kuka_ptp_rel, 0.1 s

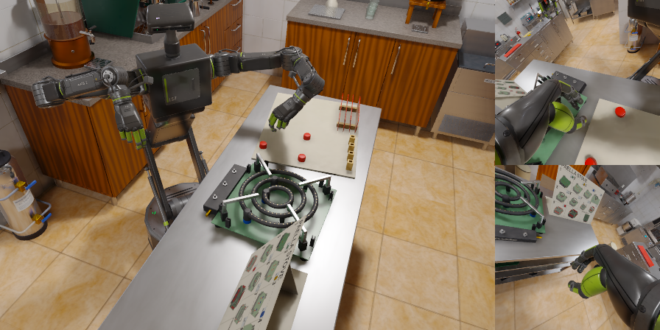R joints 129 67 -96 115 89 -85 49, 442 -283 1166, 0 0 -100, 100 0 0, 24, tips 15 28 125, 23 66 125, 6 66 125, -10 40 66, -22 39 59. L joints 108 54 -100 77 137 -88 -58, 468 262 1079, -18 -2 -98, -7 100 -1, 24, tips 15 -27 125, 24 -67 125, 6 -67 126, -10 -41 66, -21 -39 60. Torso joints 409. Base. Camera 1493 -463 1948, -66 38 -65, 48 88 3

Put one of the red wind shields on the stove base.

R: GRIP(23.9)
L: PTP_REL {A1 1.28, A2 2.87, A3 0.48, A4 0.39, A5 -1.12, A6 -0.41, A7 2.09}
L: GRIP(15.1)
L: SET_thumb({thumb_x 0.1, thumb_y -1.1, thumb_z 0.0})
L: SET_index({index_x 0.0, index_y 1.5, index_z 0.1})
L: SET_middle({middle_x 0.0, middle_y 1.2, middle_z 0.1})
